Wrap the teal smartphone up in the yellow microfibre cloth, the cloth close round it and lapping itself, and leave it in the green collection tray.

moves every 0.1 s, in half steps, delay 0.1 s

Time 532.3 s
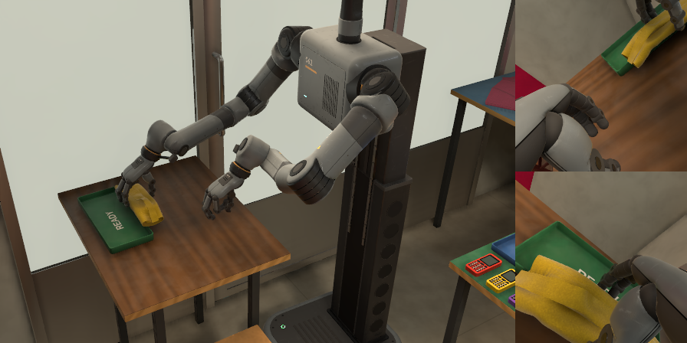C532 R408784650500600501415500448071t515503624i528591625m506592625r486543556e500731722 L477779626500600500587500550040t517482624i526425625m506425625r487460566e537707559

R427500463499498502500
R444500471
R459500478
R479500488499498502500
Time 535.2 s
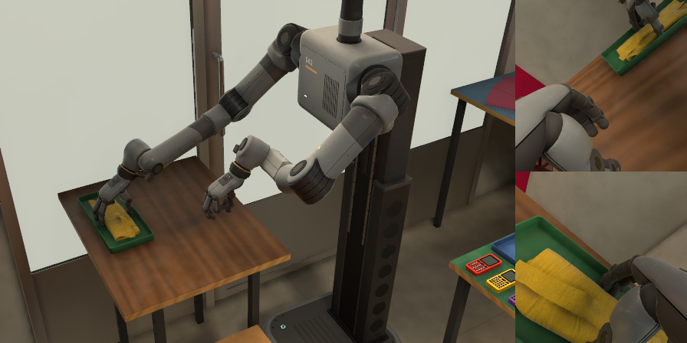C532 R392795642499600500415499447079t517499624i528595625m506595625r487540564e487727701 L477780626500600500587500550040t517482624i526425625m506425625r487460566e537707559

Rt500499500
Rm500501500
R500496500t500501500m500499500
R500494500m500499500
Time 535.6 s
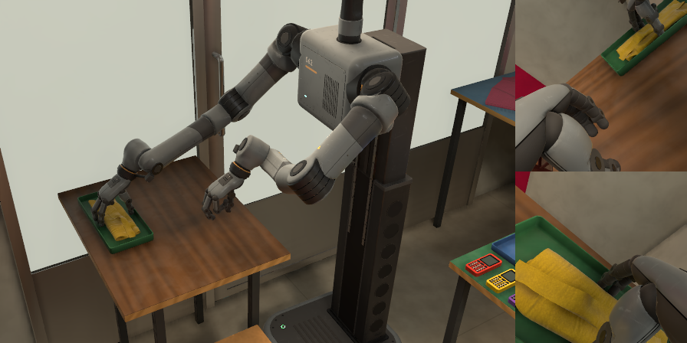C532 R392795642499600500415499447085t517496624i528597625m506598625r487540566e487727701 L477780626500600500587500550040t517482624i526425625m506425625r487460566e537707559

R500488500
R500480500
R500468500
R503458500
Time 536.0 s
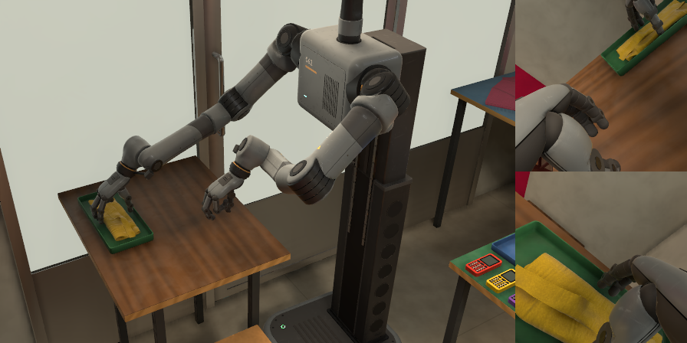C532 R392792642499600500415499447084t517496624i528597625m506598625r487540566e486727703 L477780626500600500587500550040t517482624i526425625m506425625r487460566e537707559

R506444505e498494532
R517434511e502494542
R538436523
R558448536
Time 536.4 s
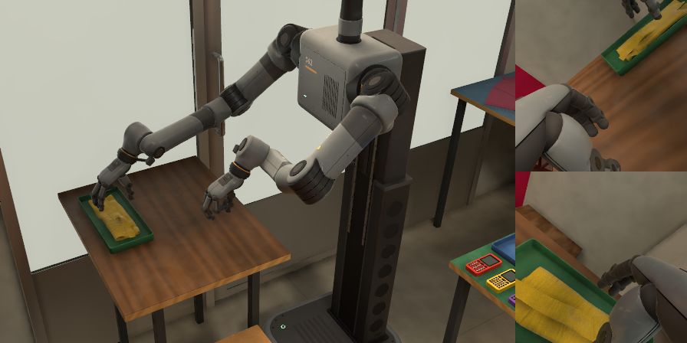C532 R395779643499600500416499446084t517496624i528597625m506598625r487540566e487726709 L477780626500600500587500550040t517482624i526425625m506425625r487460566e537707559

R563462543
R558472539
R548482530
R535488523
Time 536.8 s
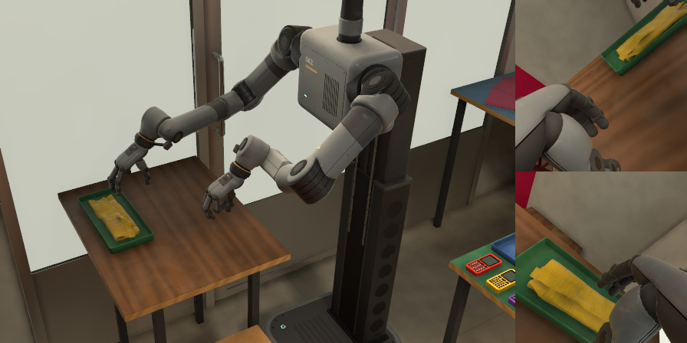C532 R408771651498600500416498446084t517496624i528597625m506598625r487540566e495728723 L477779626500600500587500550040t517482624i526425625m506425625r487460566e537707559

R520494511
hold
hold
hold
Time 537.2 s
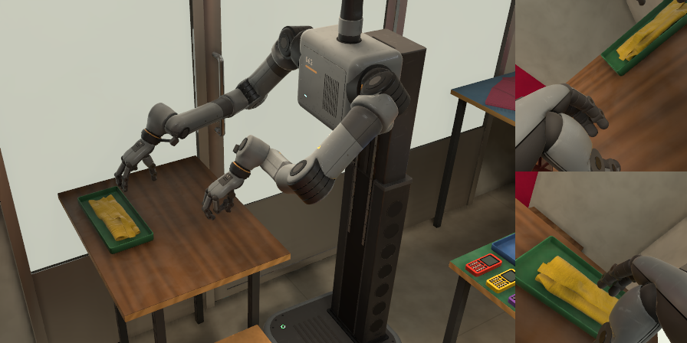C532 R411770653499600500416499446084t517496624i528597625m506598625r487540566e499728727 L477780626500600500587500550040t517482624i526425625m506425625r487460566e537707559

hold
hold
hold
hold
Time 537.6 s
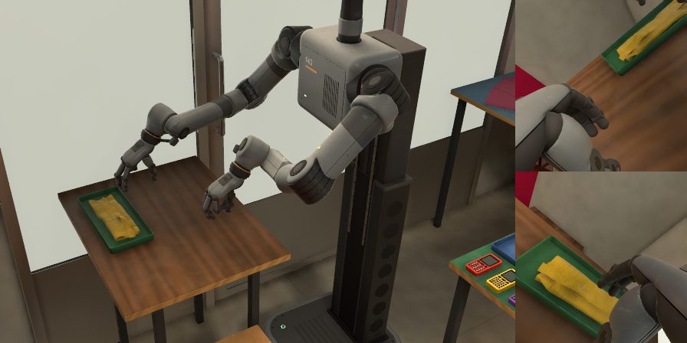C532 R411770653499600500416499446084t517496624i528597625m506598625r487540566e499728727 L477780626500600500587500550040t517482624i526425625m506425625r487460566e537707559

hold
hold
hold
hold
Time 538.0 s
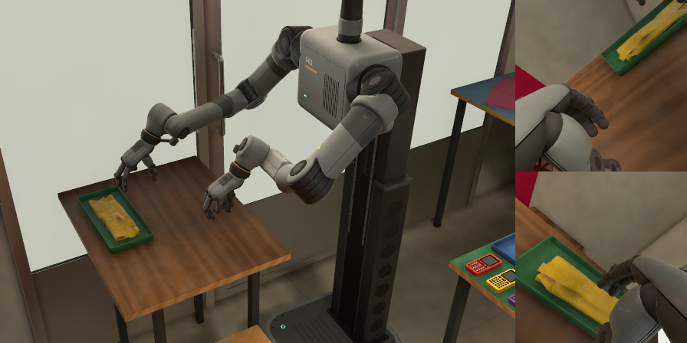C532 R411770653499600500416499446084t517496624i528597625m506598625r487540566e499728727 L477780626500600500587500550040t517482624i526425625m506425625r487460566e537707559

done
